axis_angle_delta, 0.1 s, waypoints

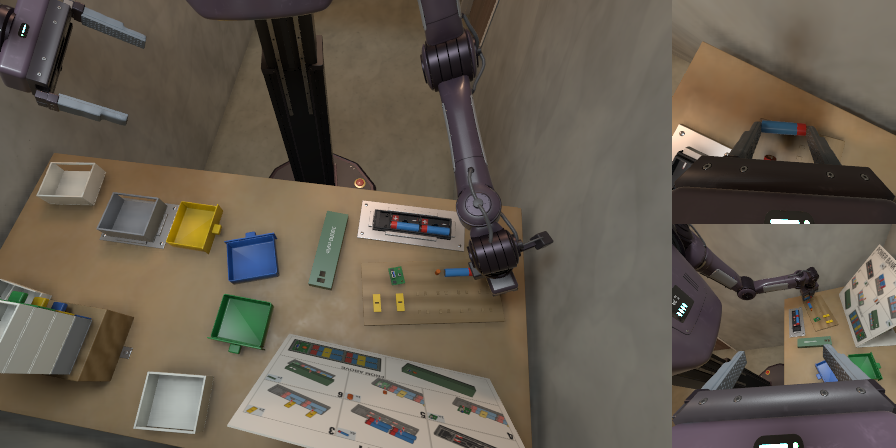R 299 -173 449, 1 81 -59, 97 -14 -19, 110. L 493 432 33, -6 36 -93, 99 17 0, 64. Base. Camera 692 113 806, -40 -3 -92, 4 100 -5

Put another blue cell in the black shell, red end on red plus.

right position: 0.0 0.0 0.0; rotation: -0.41 -0.91 0.04 0.1
left position: 0.0 0.0 2.0; rotation: -0.65 -0.14 -0.75 0.8; gripper: 6.0
base: 0.0 -0.1 0.0
